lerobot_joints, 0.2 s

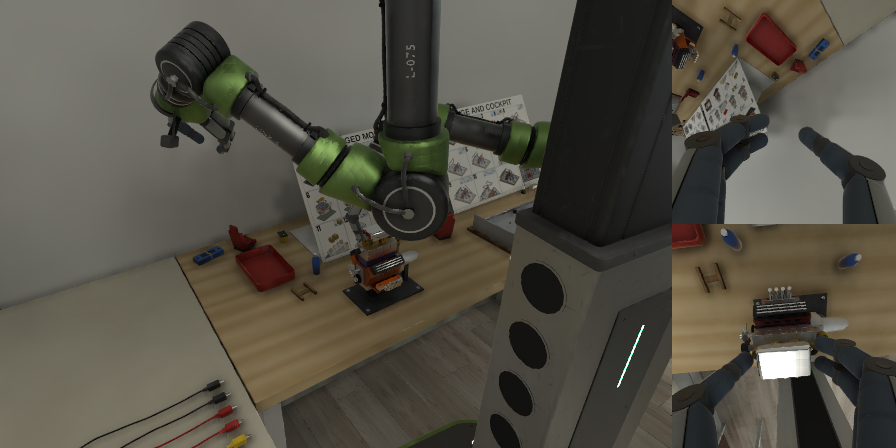R joints -51 -4 105 29 -76 133, 292 118 954, -3 -3 -100, 13 -99 2, 62, tips 0 -41 146, 12 39 146, -12 39 146. L joints 53 -11 138 33 -77 -163, 406 406 1161, 54 -35 -77, 65 75 11, 30, tips 0 24 145, 12 -23 147, -12 -24 147. Torso joints 783. Base. Camera -402 515 1421, 79 -35 -50, -42 -91 -3
{"right_j1.pos": -50.5, "right_j2.pos": -3.9, "right_j3.pos": 105.4, "right_j4.pos": 29.1, "right_j5.pos": -75.6, "right_j6.pos": 133.1, "right_grip.pos": 50, "right_thumb_x.pos": 0.0, "right_thumb_y.pos": -40.6, "right_thumb_z.pos": 145.6, "right_index_x.pos": 11.5, "right_index_y.pos": 38.9, "right_index_z.pos": 146.2, "right_middle_x.pos": -11.5, "right_middle_y.pos": 39.0, "right_middle_z.pos": 146.4, "left_j1.pos": 52.6, "left_j2.pos": -10.9, "left_j3.pos": 138.0, "left_j4.pos": 32.7, "left_j5.pos": -76.7, "left_j6.pos": -162.8, "left_grip.pos": 24, "left_thumb_x.pos": 0.0, "left_thumb_y.pos": 23.9, "left_thumb_z.pos": 145.0, "left_index_x.pos": 11.5, "left_index_y.pos": -23.4, "left_index_z.pos": 146.5, "left_middle_x.pos": -11.5, "left_middle_y.pos": -23.7, "left_middle_z.pos": 147.1, "t1.pos": 782.6, "forward.pos": 0.0, "left.pos": 0.0, "turn_left.pos": 0.0}

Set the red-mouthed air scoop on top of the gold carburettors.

{"right_j1.pos": -50.5, "right_j2.pos": -3.8, "right_j3.pos": 106.7, "right_j4.pos": 28.9, "right_j5.pos": -76.8, "right_j6.pos": 133.8, "right_grip.pos": 50, "right_thumb_x.pos": 0.0, "right_thumb_y.pos": -40.5, "right_thumb_z.pos": 145.7, "right_index_x.pos": 11.5, "right_index_y.pos": 39.4, "right_index_z.pos": 146.2, "right_middle_x.pos": -11.5, "right_middle_y.pos": 39.4, "right_middle_z.pos": 146.5, "left_j1.pos": 52.6, "left_j2.pos": -10.9, "left_j3.pos": 138.0, "left_j4.pos": 32.7, "left_j5.pos": -76.7, "left_j6.pos": -162.8, "left_grip.pos": 24, "left_thumb_x.pos": 0.0, "left_thumb_y.pos": 23.4, "left_thumb_z.pos": 145.0, "left_index_x.pos": 11.5, "left_index_y.pos": -23.8, "left_index_z.pos": 146.5, "left_middle_x.pos": -11.5, "left_middle_y.pos": -24.0, "left_middle_z.pos": 147.0, "t1.pos": 782.6, "forward.pos": 0.0, "left.pos": 0.0, "turn_left.pos": 0.0}
